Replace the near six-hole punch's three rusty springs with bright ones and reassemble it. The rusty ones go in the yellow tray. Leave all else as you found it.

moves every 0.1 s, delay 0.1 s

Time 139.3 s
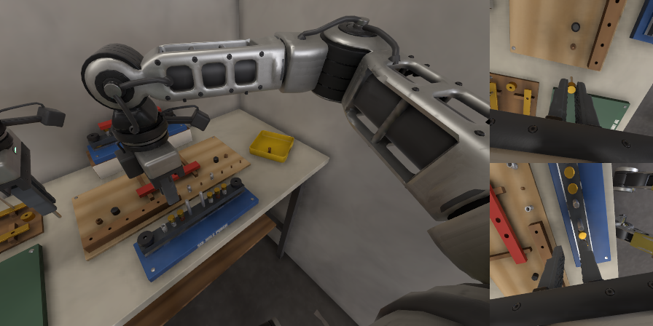C542 R466573310500600500564500423022e536519321 L414572301500600500564500423011e381507237

R516501544 L514499500
R516504544 L526497499
R516506544 L537496499
R516509543 L545495498e515487520
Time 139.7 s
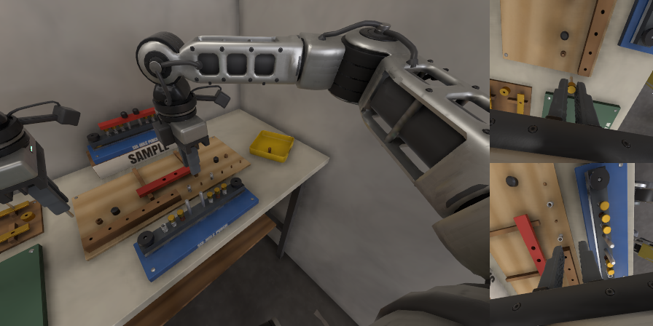C542 R473573329500600500564500423022e544520323 L422571300500600500564500423011e383506239

R516510542 L550495498e519485523
R514510537 L552496498e523486525
R511509531 L552497498
R507507522 L549499498
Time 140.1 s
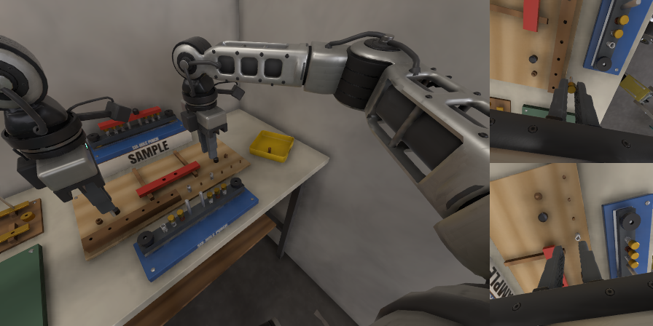C542 R480578346500600499564499423022e548523323 L444569299499600500564500423011e391500249

R505505513 L543502498
R502503506 L531505499
L520506499
L509508500
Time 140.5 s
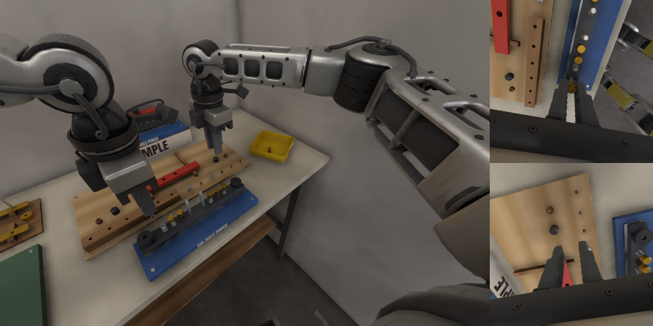C542 R482579351500600500564500423022e548525324 L460570298500600500564500423011e401497259

L502510500
L499508500
L500505500
hold
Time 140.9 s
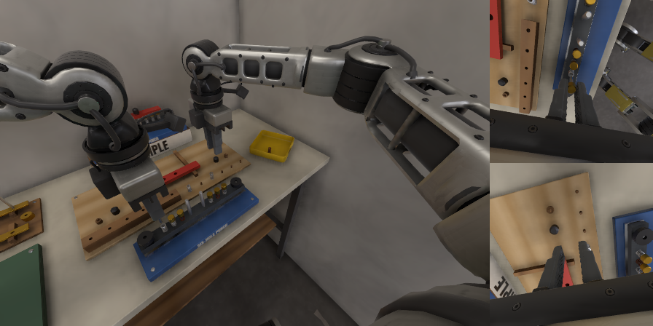C542 R482579351500600500564500423022e548525324 L462574298500600500564500423011e403498261

L500501500
hold
hold
L500503500
L500506500
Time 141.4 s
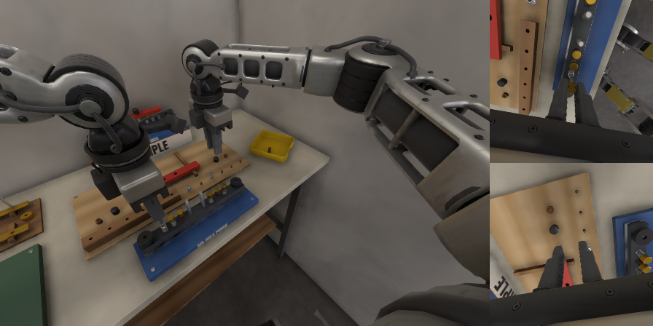C542 R482579351500600500564500423022e548525324 L462574298500600500564500423011e403499261

L500507500
L499506500
L499509500
L500511500e501502503
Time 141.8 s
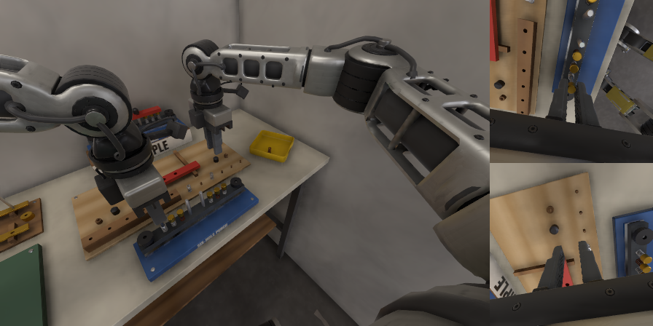C542 R482579351500600500564500423022e548525324 L461577298500600500564500423011e403500262

L501511500e502501503
L500509500
L500507500
L500504500
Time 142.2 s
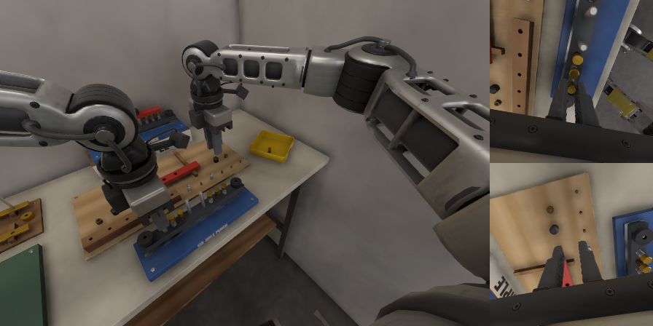C542 R482579351500600500564500423022e548525324 L461582298500600500564500423011e404501263

hold
hold
hold
L500502500
L500504500500500500513
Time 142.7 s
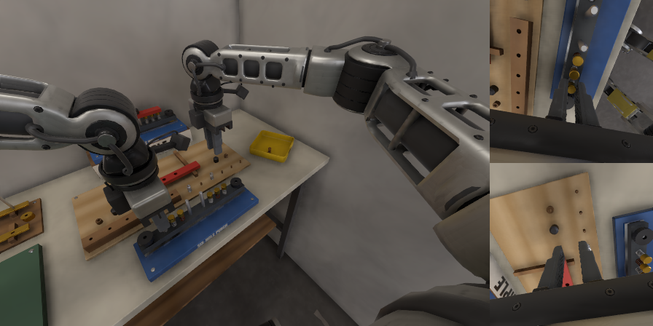C542 R482579351500600500564500423022e548525324 L462583298500600500564500423011e404502264

L500504500
hold
hold
L500499500
L500492500
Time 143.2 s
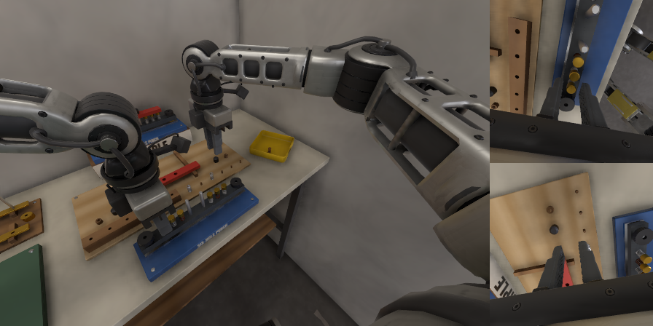C542 R482579351500600500564500423022e548525324 L461584298500600500564500423024e404502264

L501485501
L510484509
L519488517
L518496515
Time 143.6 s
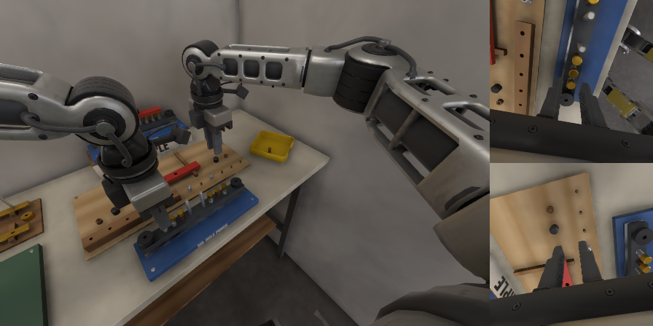C542 R482579351500600500564500423022e548525324 L463579300500600500564500423024e405501264

L511503509
L505504504
hold
hold
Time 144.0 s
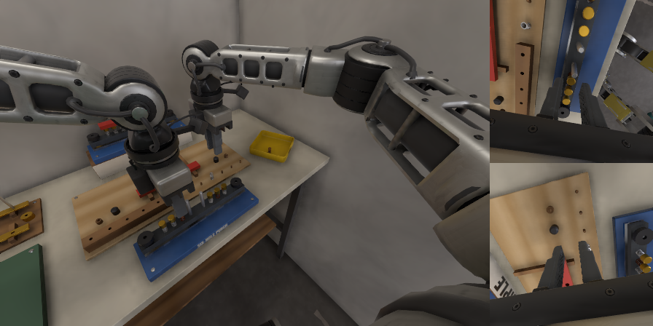C542 R482579351500600500564500423022e548525324 L469579304500600500564500423024e410501268

hold
L500505500
L500509500
L500511500
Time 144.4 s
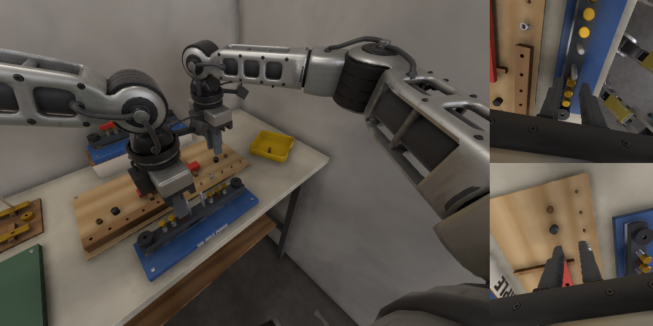C542 R482579351500600500564500423022e548525324 L469580304500600500564500423024e410502268

L500510500
L500507500
hold
L500501500
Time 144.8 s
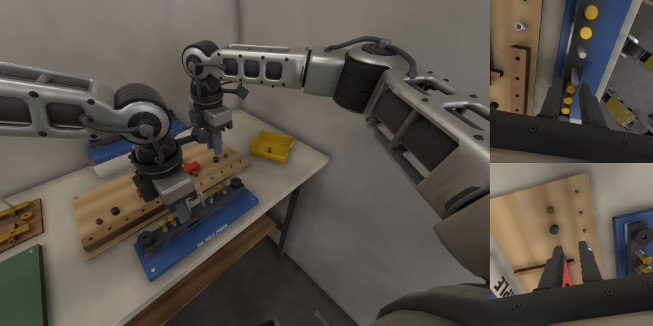C542 R482579351500600500564500423022e548525324 L469584304500600500564500423024e411504270

L500501500500500500476
hold
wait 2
L500499500
L500497500
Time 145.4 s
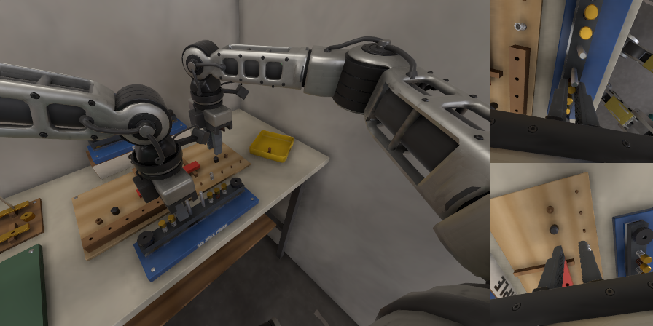C542 R482579351500600500564500423022e548525324 L469584304500600500564500423011e411504270

L500493500
L500487500
L500482500
L500477500e500488494
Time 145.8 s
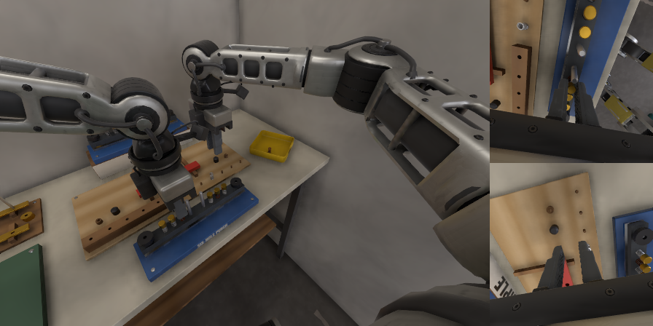C542 R482579351500600500564500423022e548525324 L469581304500600500564500423011e410503269

L497476501e498487492
L482479501e488492487
L466486501e478498481
L458492501e473502478
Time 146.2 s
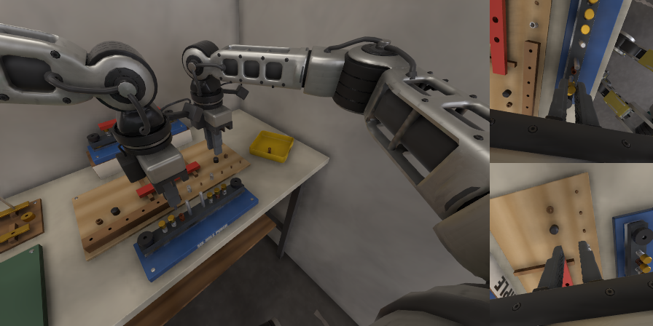C542 R481580351500600500564500423022e548525324 L465571305500600500564500423011e408498265

R500499499 L456496502e474504478
R499499494 L455499502
R497498488 L455501502
R494496477 L455502501
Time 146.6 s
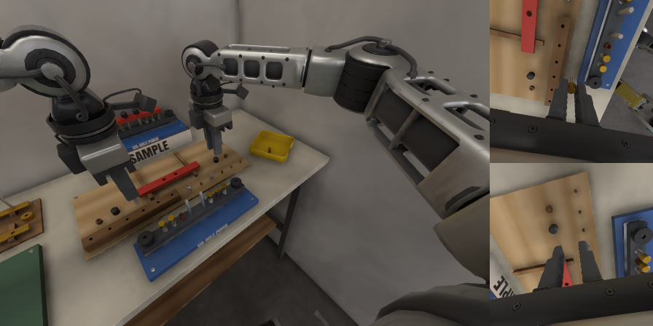C542 R481579350500600500564500423022e548525324 L447569306500600500564500423011e396500255

R491494467e501492499 L456503502
R489492459 L461505501
R488491455 L467505501
R488491453 L477505501
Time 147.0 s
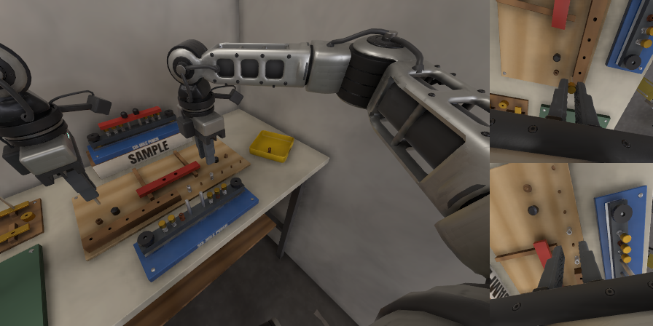C542 R478577337500600500564500423022e548522323 L428570307500600500564500423011e388504247

R488491453 L486504501
R488492453 L494502501
R488494454
R490498463 L500500500
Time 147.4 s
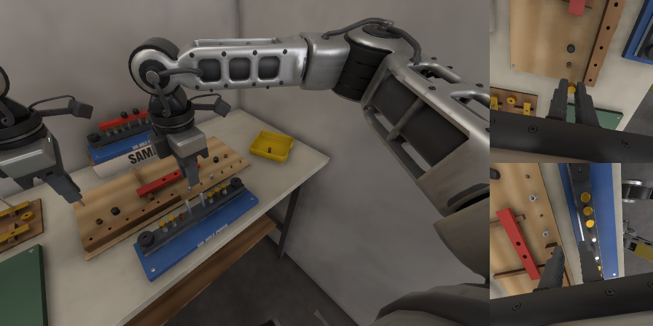C542 R472573316500600500564500423022e544519322 L421572307500600500564500423011e386506245

R493502474
R496508487
R499514496
R500515500
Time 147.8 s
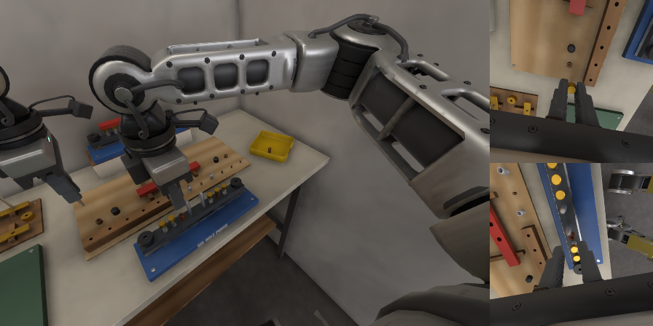C542 R469574304500600500564500423022e539518322 L421572307500600500564500423011e386506245

R500513500
R500508500
hold
hold
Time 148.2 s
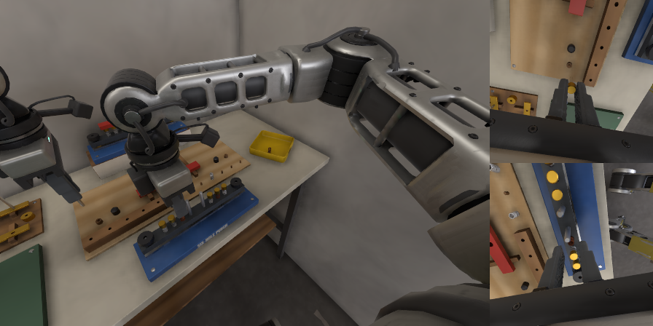C542 R469579304500600500564500423022e538521322 L421572307500600500564500423011e386506245

R500500500
R500501500
R500507500
R500514500
R500516500
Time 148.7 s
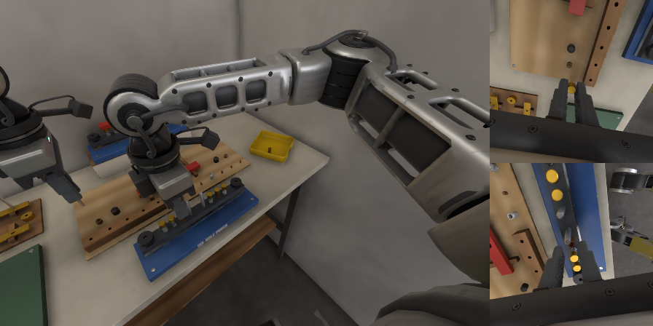C542 R469581304500600500564500423022e538522322 L421572307500600500564500423011e386506245

R500515500
R500510500
R500505500
R500502500
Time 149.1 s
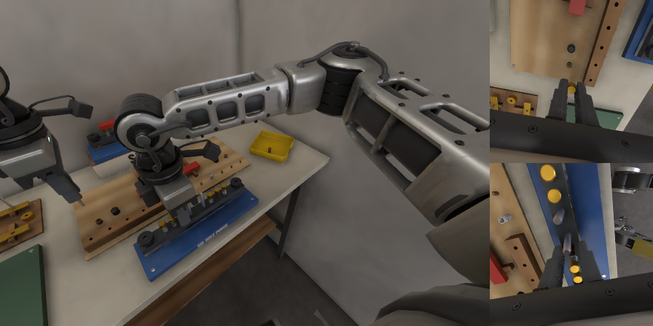C542 R469587304500600500564500423022e538525322 L421572307500600500564500423011e386506245

hold
hold
R500500500500500500478
hold
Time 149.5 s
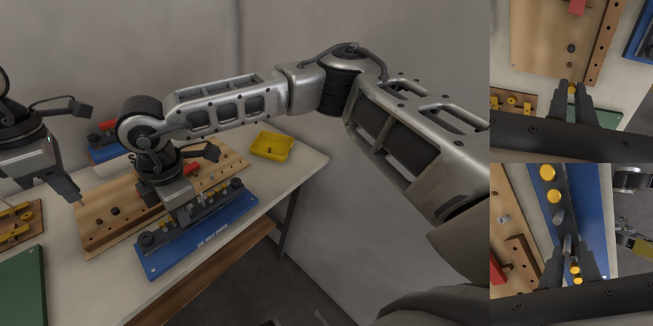C542 R468587304500600500564500423021e538525322 L421572307500600500564500423011e386506245

hold
hold
R500499500
R500494500
R500485500e501488499
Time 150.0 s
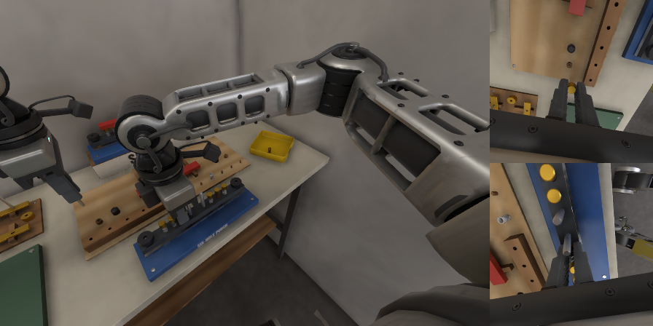C542 R469587304500600500564500423009e538525322 L421572307500600500564500423011e386506245

R500470501
R501458502
R506454508
R512457517
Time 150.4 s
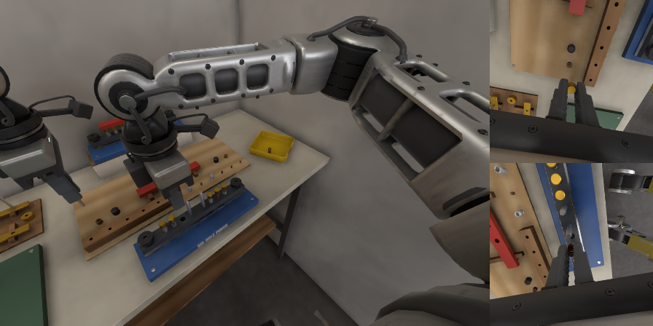C542 R469573305500600500564500423009e539518322 L421572307500600500564500423011e386506245

R518468528
R523479536
R526491540500500500500
R527500541
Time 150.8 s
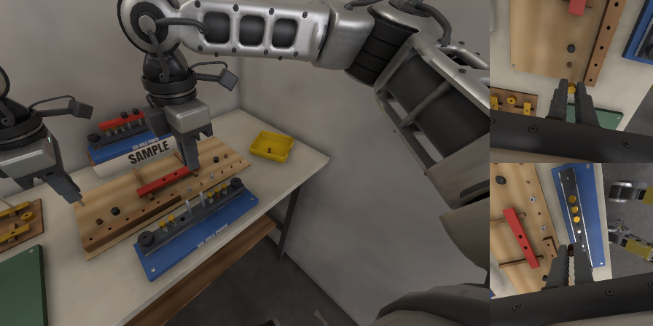C542 R478560318500600500564500423009e548513322 L421572307500600500564500423011e386506245

R527507541
R527512541
R526515540
R526517539
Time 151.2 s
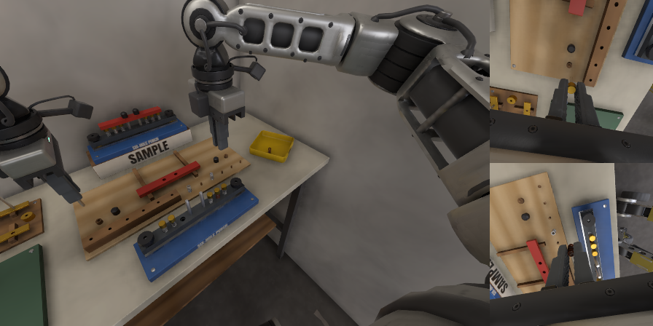C542 R490564335500600500564500423009e559517322 L421572307500600500564500423011e386506245

R525519539
R525521539
R525521538
R524522537
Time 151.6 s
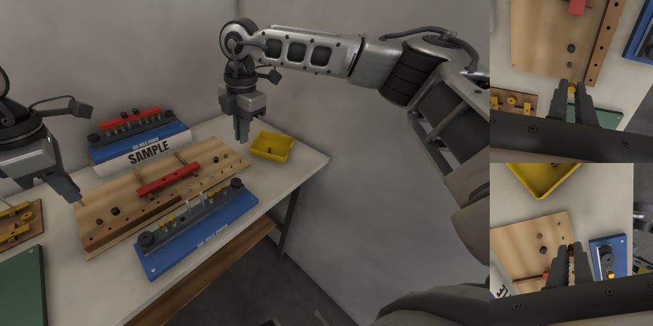C542 R501572352500600499564500423009e566522322 L421572307500600500564500423011e386506245

R524523537
R524523536
R522521533
R518518528
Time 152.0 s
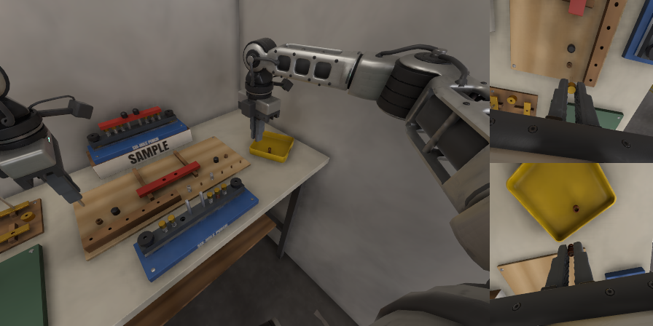C542 R512582368500600499564500423009e567527322 L421572307500600500564500423011e386506245

R512512519
R507506512
R503502505
R501501501
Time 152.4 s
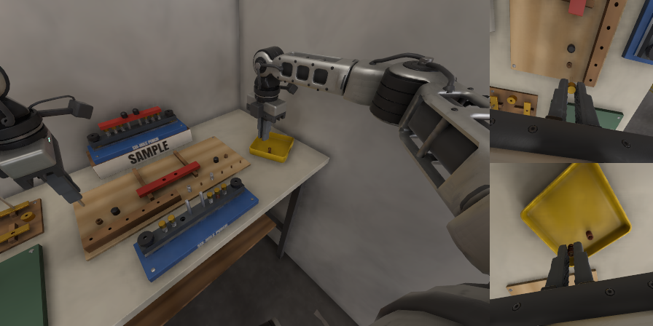C542 R517587376500600500564500423009e566530322 L421572307500600500564500423011e386506245

R500500500
hold
R500501500
R501505502
R502510503
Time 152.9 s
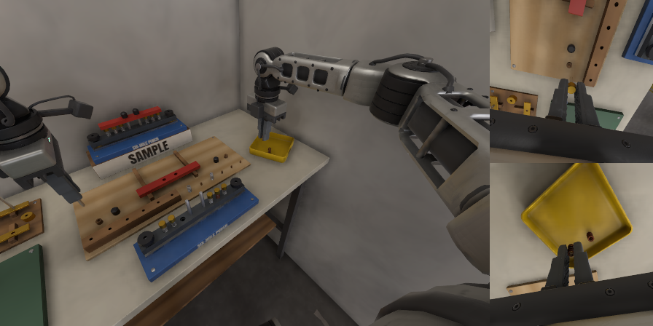C542 R517587376500600500564500423009e566530322 L421572307500600500564500423011e386506245

R501514502
R500515501
R500513500
R500510500
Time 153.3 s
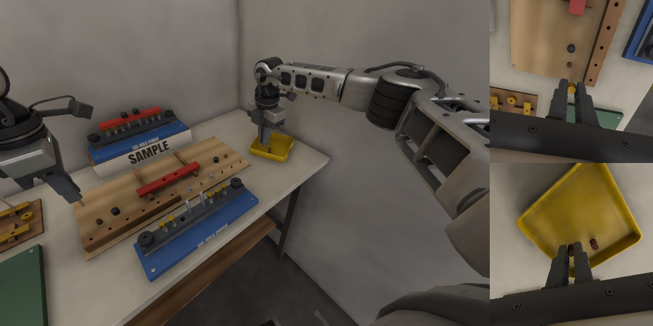C542 R517593377500600500564500423009e565533323 L421572307500600500564500423011e386506245

R501506500
R500503500500500500513
R500501500
hold
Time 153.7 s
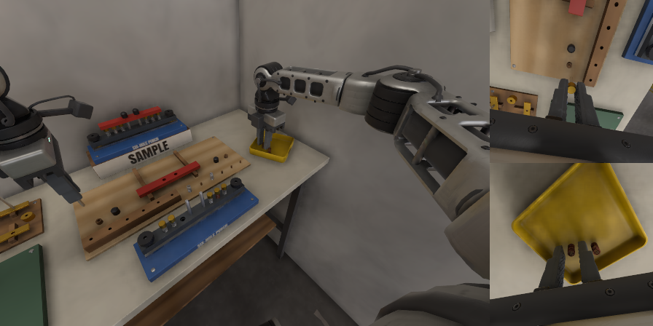C542 R517595377500600500564500423022e565534323 L421572307500600500564500423011e386506245

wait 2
R500496500
R500491500e501492500
R500485500
R498482498
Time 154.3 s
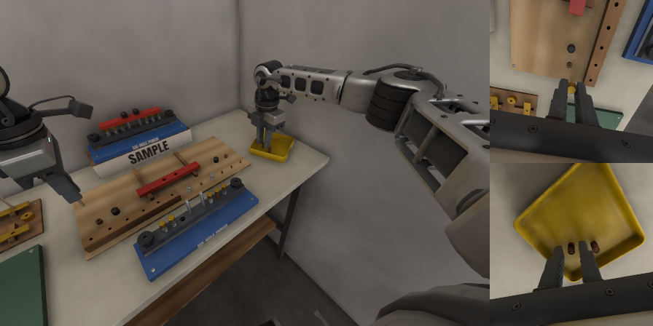C542 R517594377500600500564500423022e565533323 L421572307500600500564500423011e386506245

R488485488
R476489477
R467493469
R464495466
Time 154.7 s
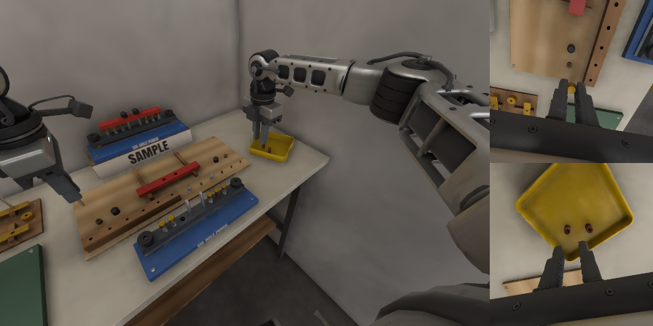C542 R512587372500600500564500423022e565529323 L421572307500600500564500423011e386506245

R463497465
R463499465
R463501465
R464502466
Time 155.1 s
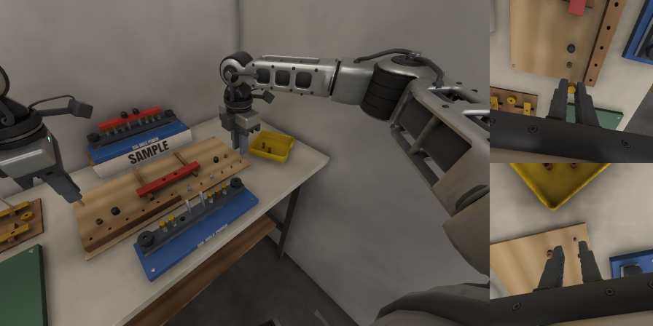C542 R496586357500600500564500423022e560528323 L421572307500600500564500423011e386506245

R468503469
R473504474
R481504482
R489504490
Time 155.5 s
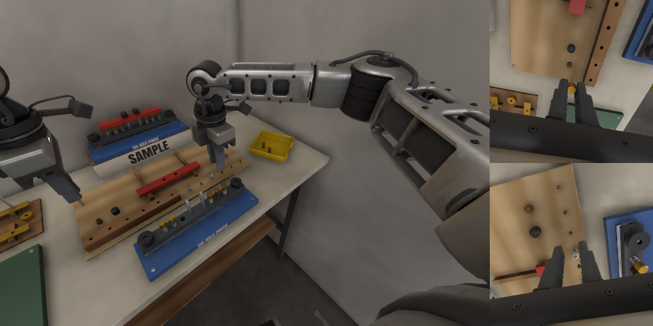C542 R482587344500600500564500423022e551529324 L421572307500600500564500423011e386506245

R495503495
hold
R500500500
hold
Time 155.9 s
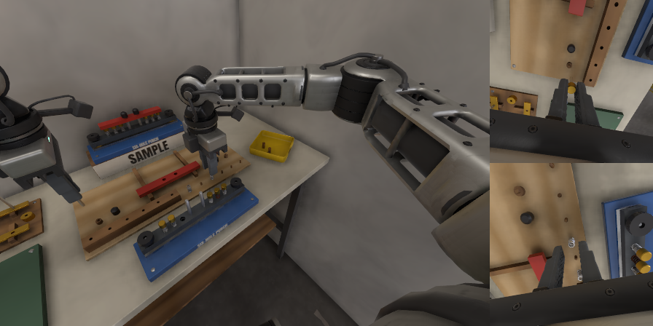C542 R479588341500600500564500423022e549529324 L421572307500600500564500423011e386506245

R500501501
R501506500
R501511500
R501513500
R500511500
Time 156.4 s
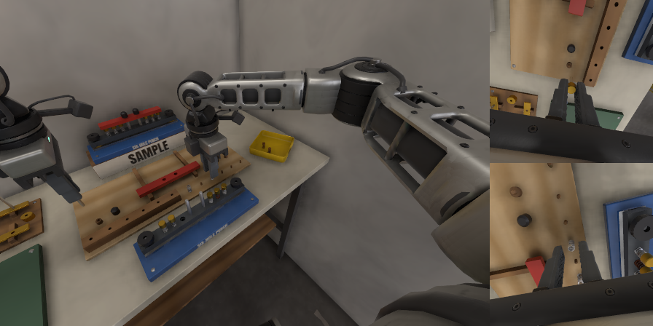C542 R479591341500600500564500423022e549531324 L421572307500600500564500423011e386506245

R500508500
hold
R500501500
R500500500500500500478
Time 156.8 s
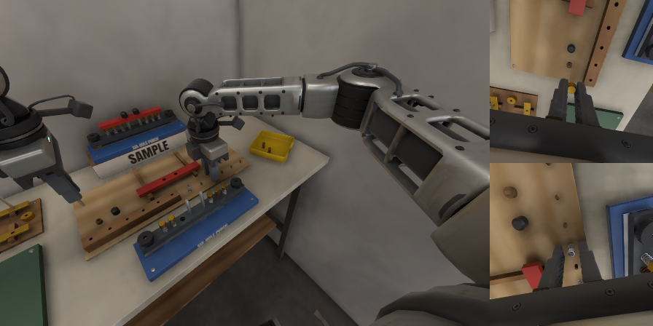C542 R479594341500600500564500423022e549532324 L421572307500600500564500423011e386506245

hold
hold
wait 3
R500497500
R500494500
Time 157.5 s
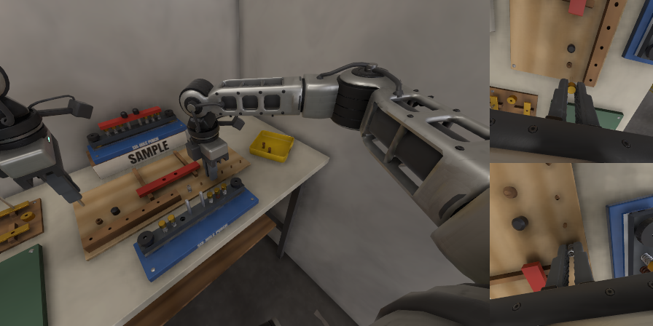C542 R479594341500600500564500423009e549532324 L421572307500600500564500423011e386506245

R500490500
R499487498
R497483489e498489500
R494480478e499485499
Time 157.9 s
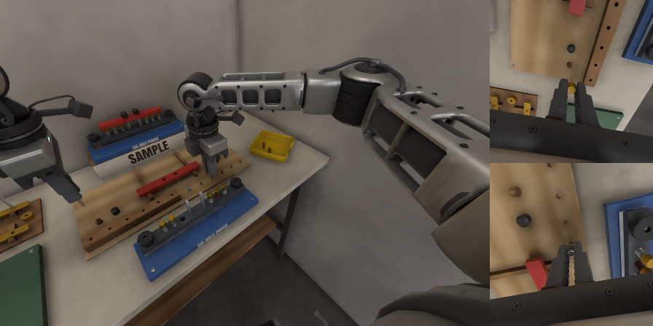C542 R479590340500600500564500423009e549531324 L421572307500600500564500423011e386506245

R492477470 Le501498500
R491474465
R490473463
R490476462
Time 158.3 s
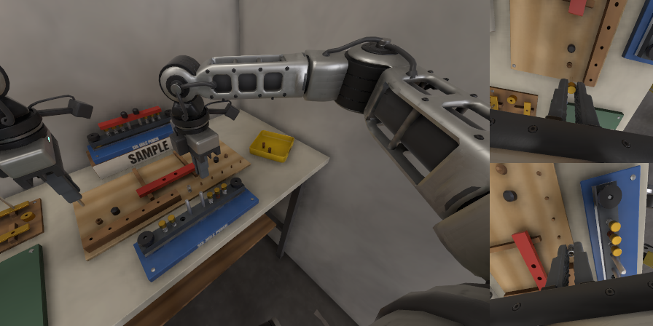C542 R475580329500600500564500423009e548524323 L421572307500600500564500423011e386506245

R489477461
R489481461
R491491466
R493502474
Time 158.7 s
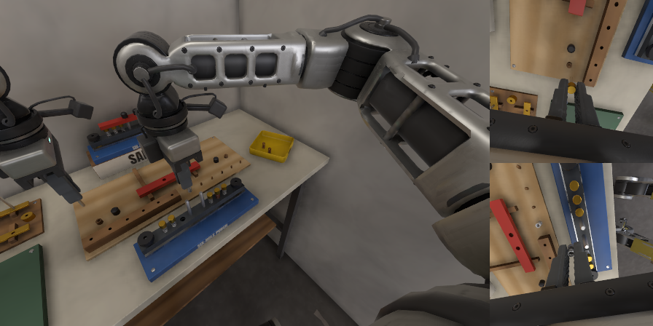C542 R471570312500600500564500423009e542518322 L421572307500600500564500423011e386506245

R496510485
R499514495
R500515500
R500515501
